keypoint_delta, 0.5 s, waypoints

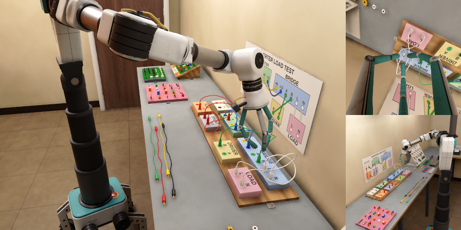R 291 516 735, 23 96 -15, -1 16 99, 26, tips 0 -19 199, 17 10 199, -17 9 199. Base. Camera 703, -1 47 88, 100 2 0

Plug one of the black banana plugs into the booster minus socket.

R350510510479499484479505483t500500500i500500500m500500500 B500500500
